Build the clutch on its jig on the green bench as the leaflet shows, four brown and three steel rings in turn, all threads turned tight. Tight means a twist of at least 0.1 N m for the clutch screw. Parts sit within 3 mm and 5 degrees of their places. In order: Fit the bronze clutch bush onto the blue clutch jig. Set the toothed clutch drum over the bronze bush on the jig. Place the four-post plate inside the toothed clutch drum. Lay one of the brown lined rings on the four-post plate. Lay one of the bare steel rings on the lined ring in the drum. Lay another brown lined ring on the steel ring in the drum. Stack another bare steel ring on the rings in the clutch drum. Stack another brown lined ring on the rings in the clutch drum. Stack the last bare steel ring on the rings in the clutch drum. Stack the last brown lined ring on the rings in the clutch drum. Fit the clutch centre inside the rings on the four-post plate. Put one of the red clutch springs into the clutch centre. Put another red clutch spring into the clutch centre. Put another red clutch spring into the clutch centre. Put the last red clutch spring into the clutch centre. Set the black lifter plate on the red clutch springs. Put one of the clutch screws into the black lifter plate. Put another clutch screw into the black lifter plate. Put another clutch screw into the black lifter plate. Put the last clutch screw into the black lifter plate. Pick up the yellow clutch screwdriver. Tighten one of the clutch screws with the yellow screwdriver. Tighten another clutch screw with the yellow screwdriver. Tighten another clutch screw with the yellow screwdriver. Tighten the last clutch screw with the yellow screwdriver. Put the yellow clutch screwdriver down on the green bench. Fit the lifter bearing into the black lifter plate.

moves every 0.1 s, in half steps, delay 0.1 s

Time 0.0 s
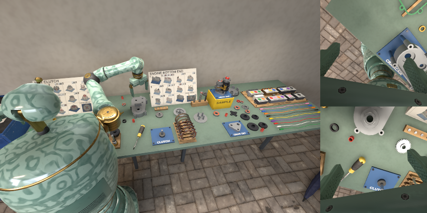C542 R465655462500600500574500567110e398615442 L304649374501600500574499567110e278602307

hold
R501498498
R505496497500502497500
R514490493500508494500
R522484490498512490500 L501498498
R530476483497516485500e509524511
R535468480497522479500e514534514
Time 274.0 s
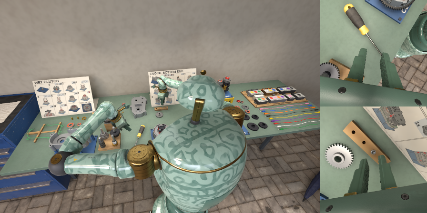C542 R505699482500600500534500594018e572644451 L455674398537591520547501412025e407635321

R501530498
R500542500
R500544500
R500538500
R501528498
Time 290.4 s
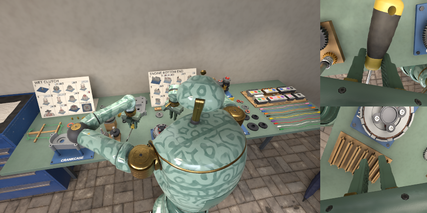C542 R523675416499600499419500558018e585632455 L459685407500600500598500478026e414627351

B476472533
B471467540
B467462545
B466461547
B466461547
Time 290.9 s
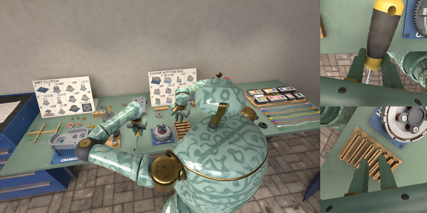C542 R534675407499600499412500547018e589632455 L471684390500600500600500491026e431627330

B468464544
B472468538
B477474530
B484482522
B492491512
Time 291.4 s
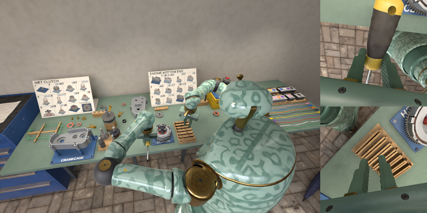C542 R546675400499600499406500534018e593632455 L486684375500600500600500505026e456627309

hold
hold
hold
hold
hold
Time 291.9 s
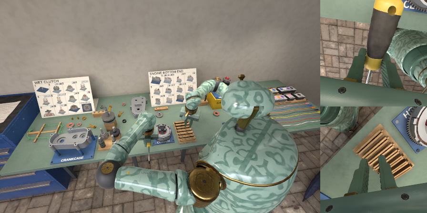C542 R546675400499600499406500533018e594632455 L487684373500600500600500507026e460627306

hold
R499498502499500502534
R488486511492502504500
R476474522479502506500 L503496503502502501500
R459456539466504513500 L513490519510508501500
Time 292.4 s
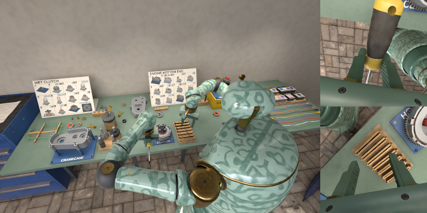C542 R545673401498600495406500534052e595632455 L487684373500600500600500506026e460627306

R446442554453506518500 L525482539521514500500
R437432562448508522500 L542472564535524498500
R433428564447508523500 L557464582547532497500
R433428564449508523500 L563460590555536494500
R437432559452506523500 L566456592556536490500
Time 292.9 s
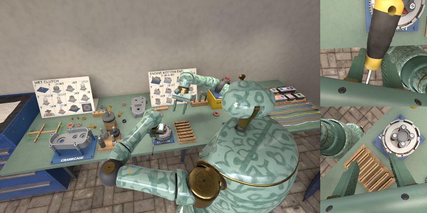C542 R529657416481587455408500539052e604638458 L496678388504596527599500487026e460630309

R453446544463506519500 L567454591553536487500
R468464528474504512500 L564456585550534484500
R484482513486502507500 L553464568540528487500
L535474545527518489500
L519484521515510494500
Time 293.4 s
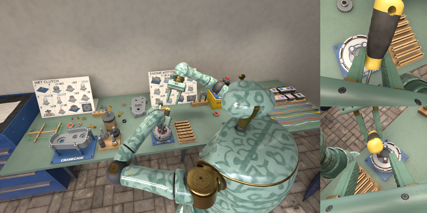C542 R520647425470571436409500542052e602640457 L511668408526577559591500460026e462641314

R501498498 L508494506
hold
hold
R493514481
R484528463500498500500
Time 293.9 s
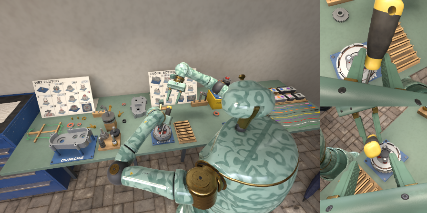C542 R520647425470571436410500543052e602640457 L513667410529574561590500457026e462644315

R477538452
R477540452500498500500
R482538459
R487530468 L501498498
R494518482
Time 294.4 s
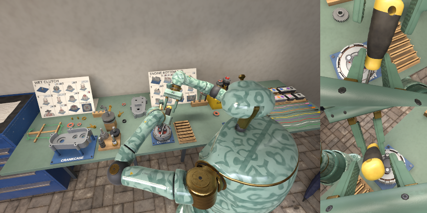C542 R515657414471570435409500541052e597646455 L513667410529574561590500457026e462644315

R498506493502498501460
R501500498502498501460
R503498500500500500460
R502498501500502500490 L501498498501500498500
R500498500500500500490
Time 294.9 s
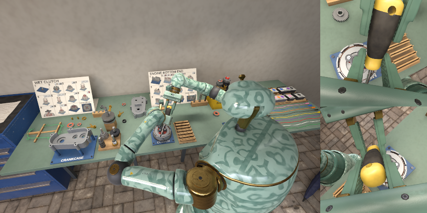C542 R514658412471571435409500541032e597648454 L513667410529574561590500457026e462644315

R500498500500500500490
L501500498500500500516
hold
hold
hold
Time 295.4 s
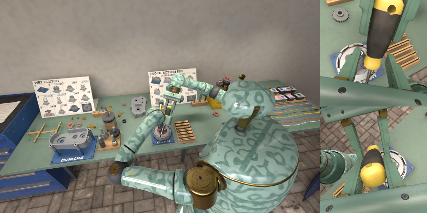C542 R514658412471571435409500541032e597648454 L513667410529574561590500457042e462644315

L500496497
L496488489
L493476481
L487462468
L483454462
L486460464
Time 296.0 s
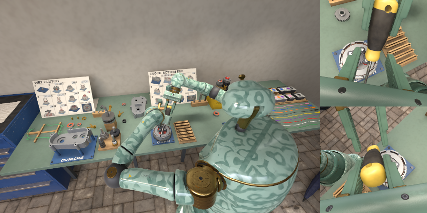C542 R514658412471571435409500541032e597648454 L511661405529573561590500457042e461641312

R501498498500496500500 L489472473
R504496495503478500500 L483492470
R507492495508456496500 L472506458
R508488491514434496500 L456520434
R508486491517420499500 L442528414
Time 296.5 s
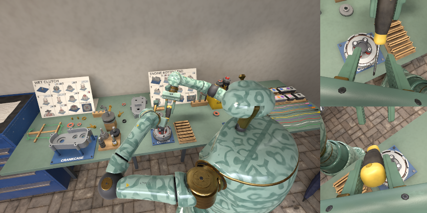C542 R515657412486573433402500520032e593643453 L505658396529573562590500457042e459638301

R508484494519412503500 L433534402
R508482496519412505500 L433534399
R507482498518412507500 L434534398
R506482500518410510500 L434534398
R502484501515410513500 L436532402
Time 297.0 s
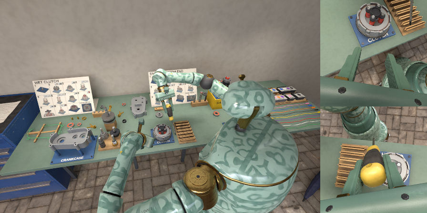C542 R517654411530583454416500445032e574619442 L487667371529573562591500458042e465639269

R499484502514410514500 L440528410498502499500
R497486503510410516500 L453522432
R496486502509410518500 L469516453
R494486500506410518500 L485508477
R493484499503410518500
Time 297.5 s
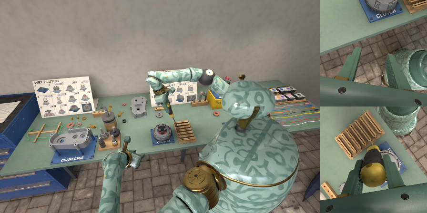C542 R516651411539592493482500402032e567602428 L475673353529573562590500457042e476632249

R490484499499412517500e511478499
R488486498494412516500
R488486495491412516500
R489484491490410515500
R489484491488412514500
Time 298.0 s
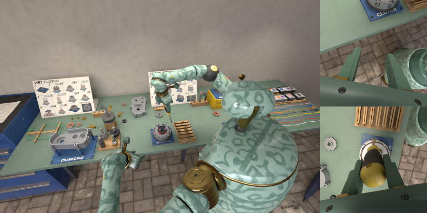C542 R513648411520597514558500419032e570596428 L474673353529573561590500457042e476632248

R489486491485412511500
R491486489484412507500
R492484488482412506500
R493484486483414504500
R495488488483420501500e505510512
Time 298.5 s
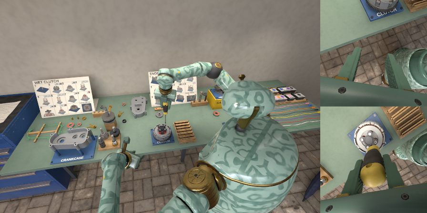C542 R510644408501600507599500485032e576594433 L474673353529573561590500457042e476632248

R498502490488444498500
R498516496494470498500
R501514498498488499500
R501504498
hold
